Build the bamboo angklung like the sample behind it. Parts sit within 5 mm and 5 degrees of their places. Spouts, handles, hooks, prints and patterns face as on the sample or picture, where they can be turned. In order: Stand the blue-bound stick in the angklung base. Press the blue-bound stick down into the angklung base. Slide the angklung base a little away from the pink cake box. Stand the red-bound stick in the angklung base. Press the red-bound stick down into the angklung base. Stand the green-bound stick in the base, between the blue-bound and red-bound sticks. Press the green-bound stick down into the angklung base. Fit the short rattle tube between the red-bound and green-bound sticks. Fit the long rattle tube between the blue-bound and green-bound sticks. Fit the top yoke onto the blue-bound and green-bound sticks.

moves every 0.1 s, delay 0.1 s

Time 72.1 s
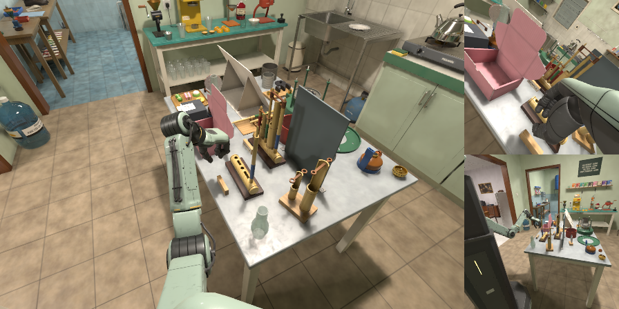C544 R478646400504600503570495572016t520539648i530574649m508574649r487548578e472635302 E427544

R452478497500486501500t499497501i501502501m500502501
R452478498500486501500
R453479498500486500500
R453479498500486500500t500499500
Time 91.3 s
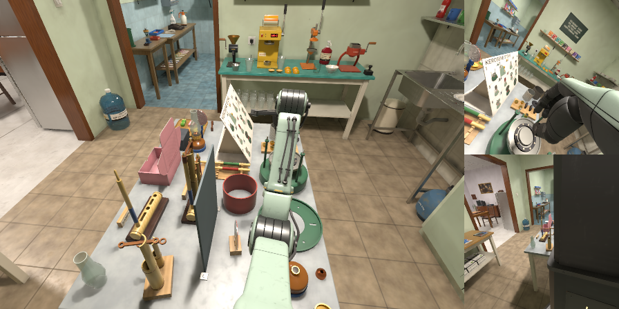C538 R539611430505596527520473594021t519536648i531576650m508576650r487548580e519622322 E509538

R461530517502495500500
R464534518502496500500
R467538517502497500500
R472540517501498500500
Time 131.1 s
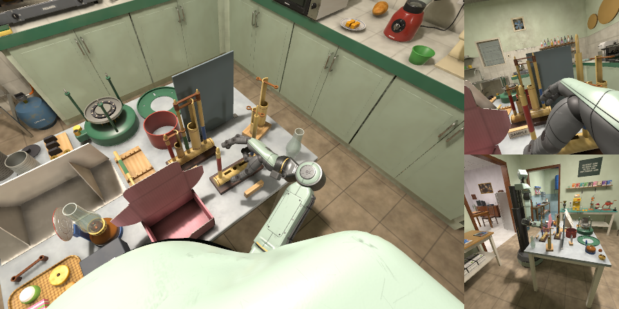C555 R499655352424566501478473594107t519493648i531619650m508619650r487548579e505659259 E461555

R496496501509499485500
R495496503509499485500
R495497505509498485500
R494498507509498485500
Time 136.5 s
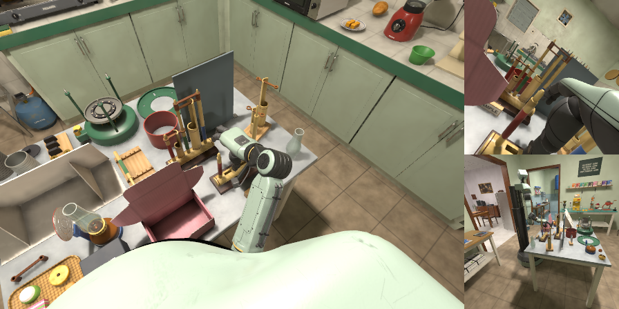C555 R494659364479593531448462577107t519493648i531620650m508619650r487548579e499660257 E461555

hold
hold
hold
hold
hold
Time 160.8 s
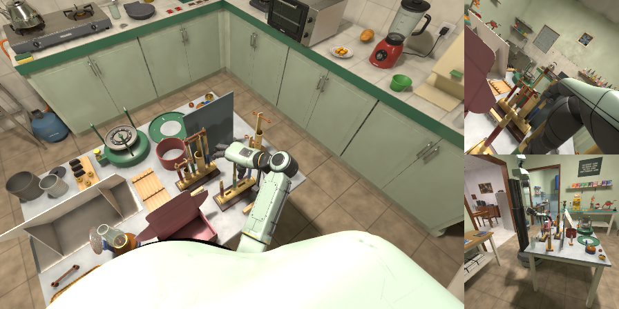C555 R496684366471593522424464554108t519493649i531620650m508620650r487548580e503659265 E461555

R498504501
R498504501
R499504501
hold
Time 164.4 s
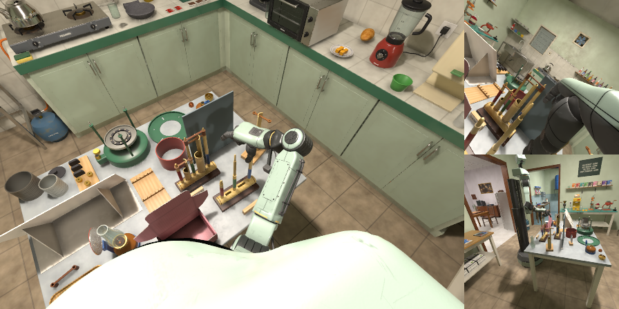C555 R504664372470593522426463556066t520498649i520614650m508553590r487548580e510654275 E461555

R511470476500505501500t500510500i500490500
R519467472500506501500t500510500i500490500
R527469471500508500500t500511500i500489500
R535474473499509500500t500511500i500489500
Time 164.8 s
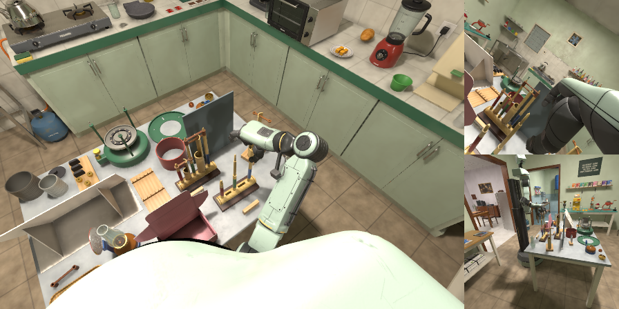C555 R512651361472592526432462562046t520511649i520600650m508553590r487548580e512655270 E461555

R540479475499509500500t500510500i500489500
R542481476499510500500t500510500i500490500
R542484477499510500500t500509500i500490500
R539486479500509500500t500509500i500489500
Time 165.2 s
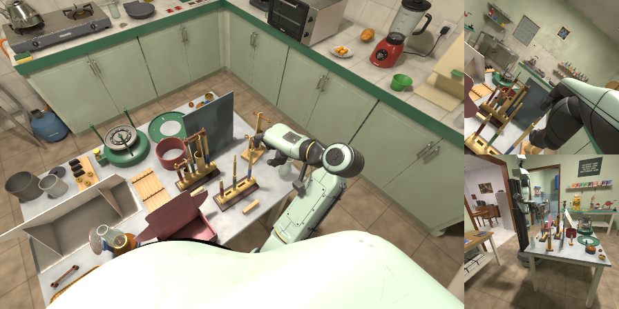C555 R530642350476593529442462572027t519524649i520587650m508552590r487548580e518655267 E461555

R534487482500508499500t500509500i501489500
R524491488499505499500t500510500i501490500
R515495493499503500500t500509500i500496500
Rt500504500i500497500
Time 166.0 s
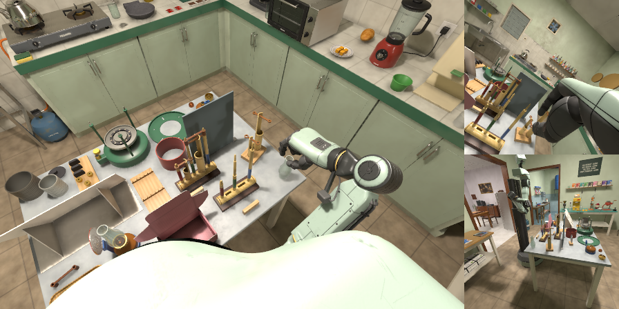C555 R541638344479593531449462577005t520538648i521573650m508552589r487548579e524653266 E461555

Rt501508498i501494498m500500498r500500498 B500500504
Rt500501500i499500500m500501500r500500499 B500500510
Ri499502501m500500501 B500500517
Rt499496501i499504501r500500501 B500500523
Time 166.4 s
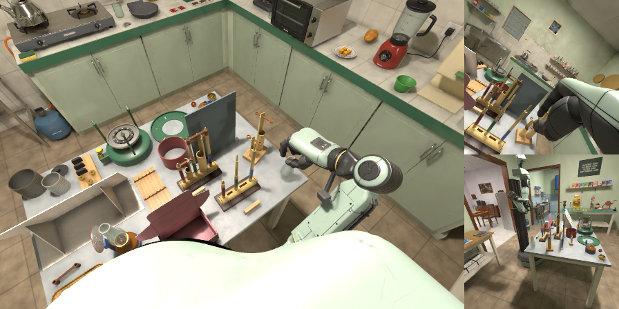C555 R541638345479593531449462577003t520541648i521572650m508553589r487548579e524654266 E461555

R499500500r500500501 B500500528
B500500534
B500500539
B500500544
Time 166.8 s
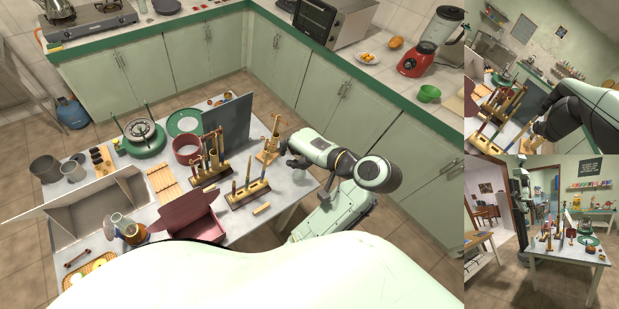C555 R541638345479593531449462577005t520539649i521574650m508552590r487548580e524654266 E461555

R499500500 B500500547
B500500552
B500500556
B500500559
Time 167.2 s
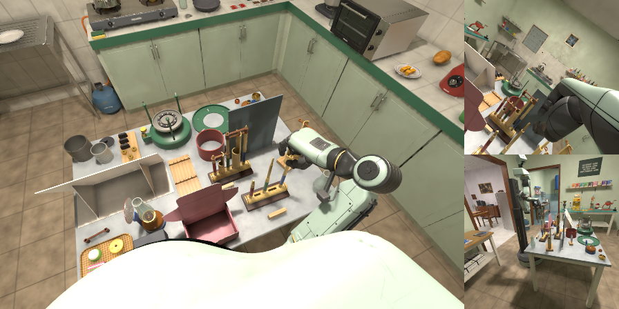C555 R541638345479593531449463577005t520539649i521574650m508552590r487548580e523654266 E461555

B500500562
B500500565
B500500566
B500500567
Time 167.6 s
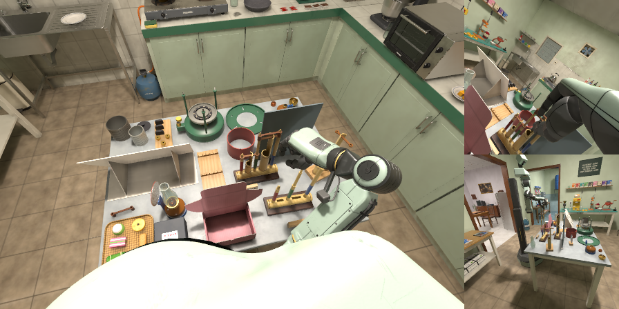C555 R541638345479593531449463577005t520539649i521574650m508552590r487548580e523654266 E461555

B500500569
B500500569
B500500568
B500500568
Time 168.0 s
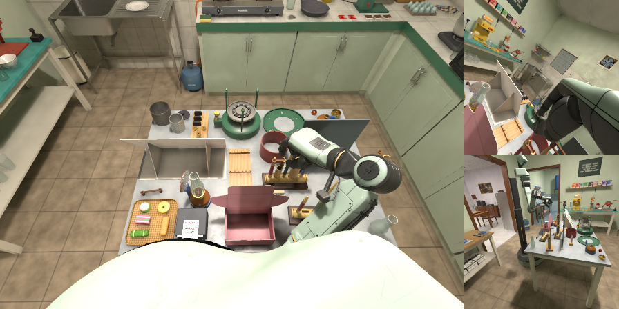C555 R541638345479593531449463577005t520539649i521574650m508552590r487548580e524654266 E461555

B500500567
B500500565
B500500562
B500500559
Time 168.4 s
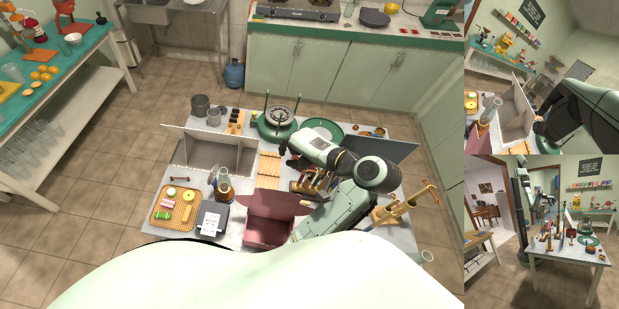C555 R541638345479593531449463577005t520539649i521574650m508552590r487548580e524654266 E461555

B500500556
B500500553
B500500549
B500500544
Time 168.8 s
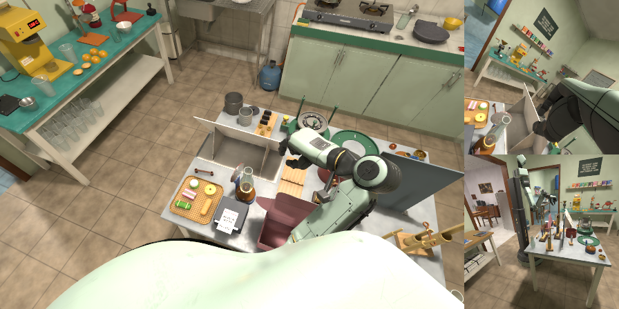C555 R541638345479593531449463577005t520539649i521574650m508552590r487548580e524654266 E461555

B500500539
B500500534
B500500529
B500500523
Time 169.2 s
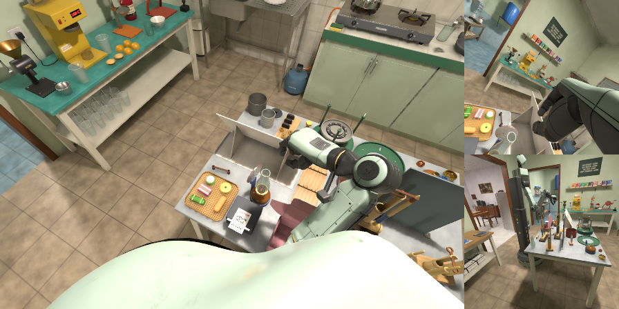C555 R541638345479593531449463577005t520539649i521574650m508552590r487548580e524654266 E461555

B500500517
R501500500 B500500511
B500500505
B495500501
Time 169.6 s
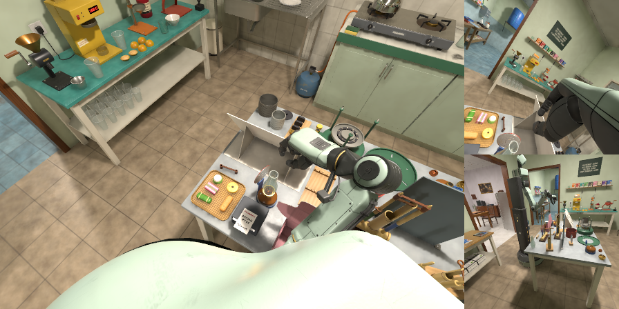C555 R541638345479593531449463577005t520539649i521574650m508552590r487548580e524654266 E461555

B485500500
R501499498 B473500500
B461500500
B453500500
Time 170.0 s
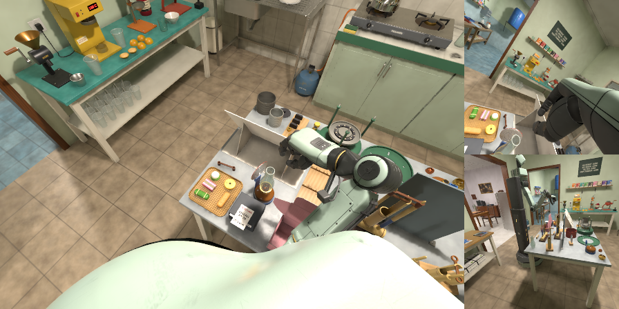C555 R541638344479593531449463577005t520539649i521574650m508552590r487548580e524653265 E461555

B448500500
B448500500
B451500500
B458500500
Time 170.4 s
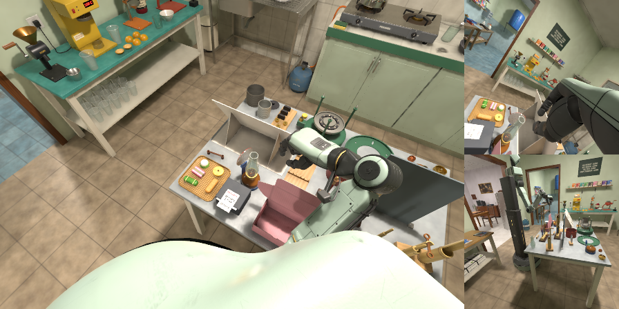C555 R541638345479593531449462577005t520539649i521574650m508552590r487548580e523654266 E461555

B468500500
B480500500
B491500501
B493500508
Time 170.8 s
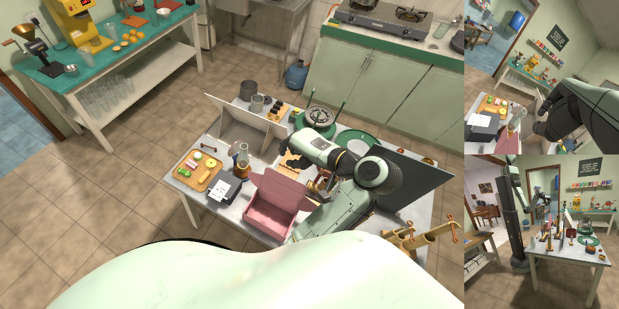C555 R541638345479593531449462577005t520539649i521574650m508552590r487548580e523654266 E461555

B486500522
B475499536
B467499546
R502498496 B462498552
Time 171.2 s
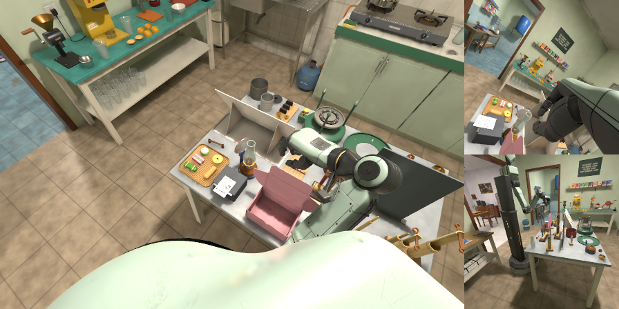C555 R541638344479593531449463577005t520539649i521574650m508552590r487548580e524654265 E461555

B461498555
B462498553
B467499546
B473499537
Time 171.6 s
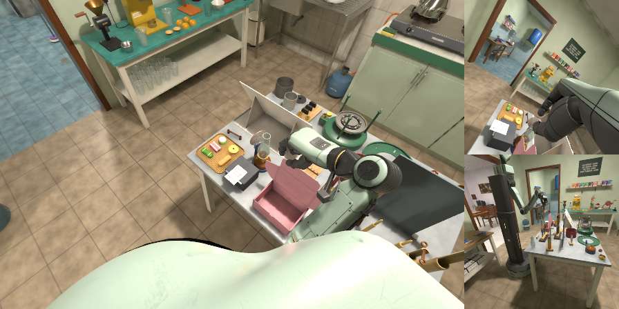C555 R541638345479593531449463577005t520539649i521574650m508552590r487548580e524654266 E461555

B482499525
B492500511
R500501502 B496500501
B491500499
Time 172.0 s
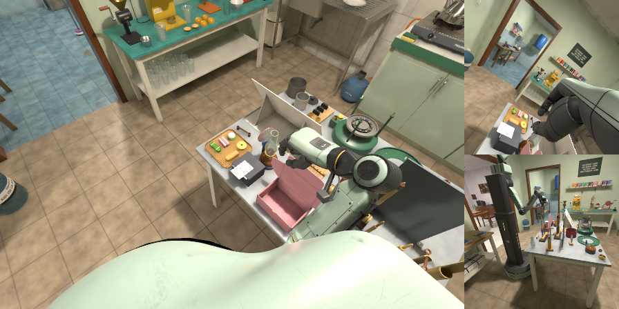C555 R541638345479593531449462577005t520539649i521574650m508552590r487548580e524654266 E461555

R500500500 B483500499
B475500500
B468500500
B462500500
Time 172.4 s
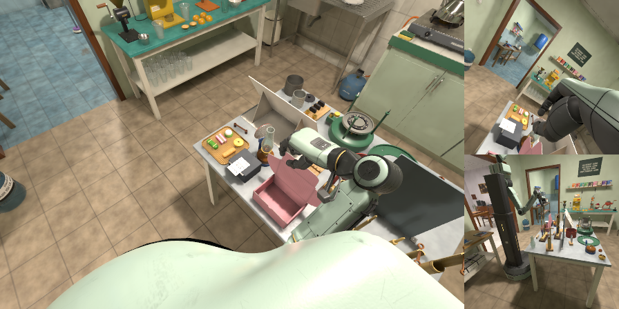C555 R541638345479593531449463577005t520539649i521574650m508552590r487548580e524654266 E461555

B456500499
B451500499
B447500500
B443500500
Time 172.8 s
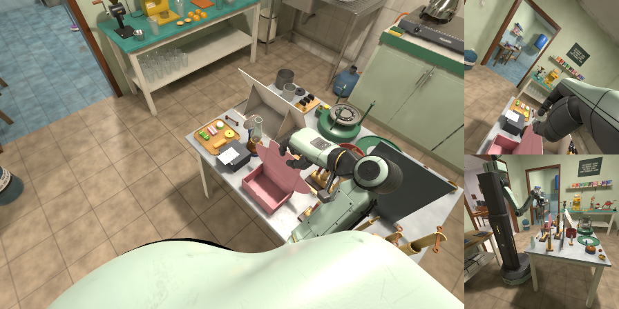C555 R541638344479593531449463577005t520539649i521574650m508552590r487548580e524653265 E461555

B440500500
B438500500
B437500500
B438500500
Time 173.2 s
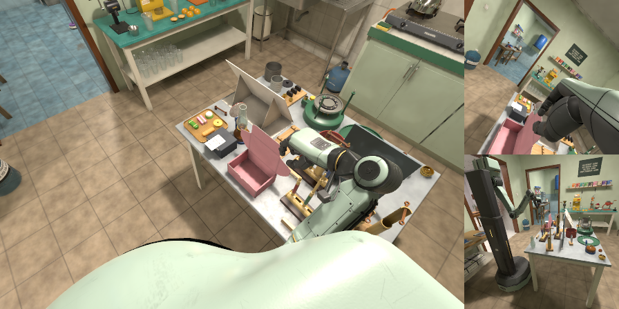C555 R541638344479593531449463577005t520539649i521574650m508552590r487548580e524654265 E461555

B439500499
B440500499
B443500500
B446500500
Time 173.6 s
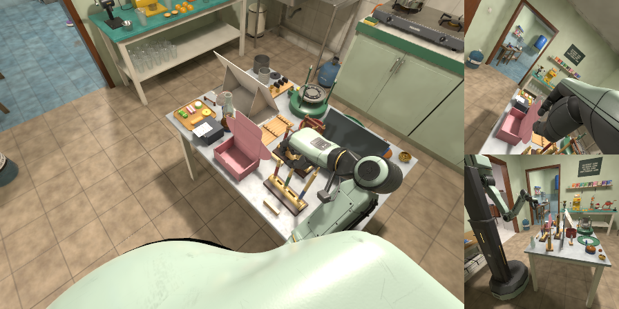C555 R541638345479593531449462577005t520539649i521574650m508552590r487548580e523654266 E461555

B451500500
B456500500
B462500500
B468500500
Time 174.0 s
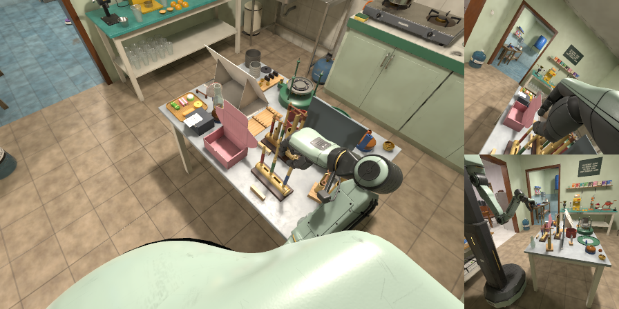C555 R541638345479593531449462577005t520539649i521574650m508552590r487548580e523654266 E461555

B475500500
B482500500
B489500500
hold
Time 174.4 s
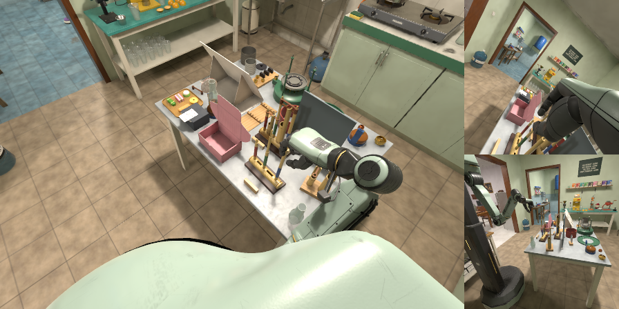C555 R541638345479593531449462577005t520539649i521574650m508552590r487548580e523654266 E461555

hold
R503506503500499498500 B500500500
R510512505501498496500
R519520508502497493500
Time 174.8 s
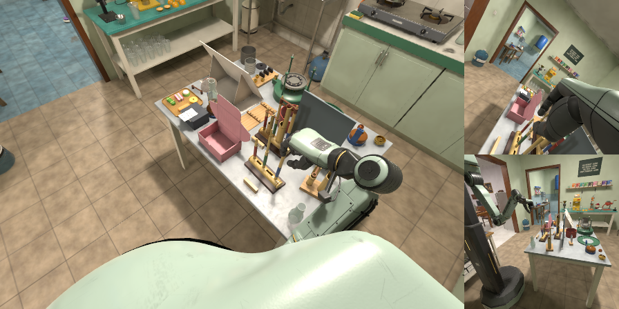C555 R544641345481593531446463576005t520539649i521574650m508552590r487548580e524653266 E461555

R525528511502496489500
R528535514503495487500
R530537516503495486500
R532538516503495486500
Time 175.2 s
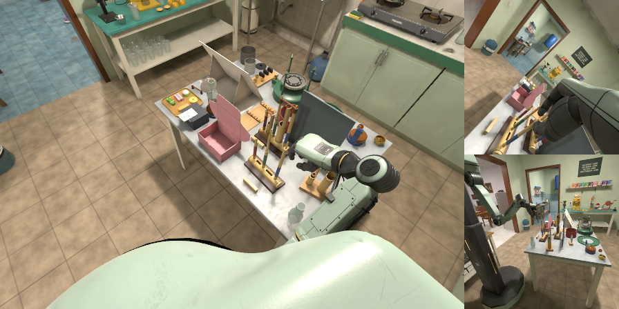C555 R556655352495594534435471570005t520539649i521574650m508552590r487548580e525653267 E461555

R532538515503495486500
R532539514503495485500
R532539515503494485500
R532539515504494485500
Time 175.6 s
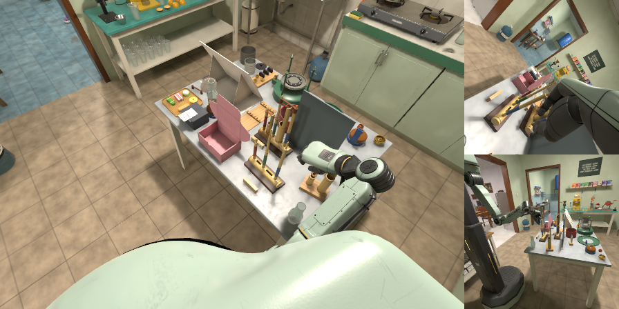C555 R571672359511592538424483563005t520539649i521574650m508552590r487548580e528651270 E461555

R531538515504495486500
R528536515503497488500
R522533514502498491500
R514526512501499494500
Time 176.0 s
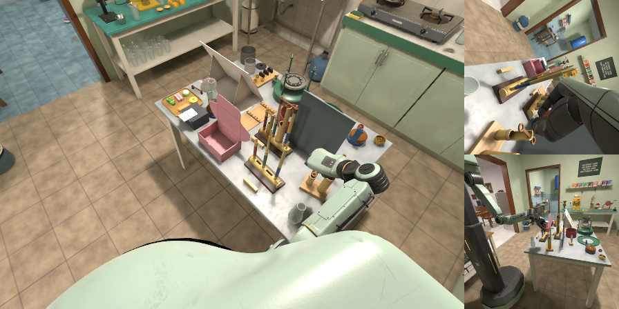C555 R583689365523587543418493557005t520539649i521574650m508552590r487548580e532648273 E461555

R508517509
R503509504500500499500
hold
hold
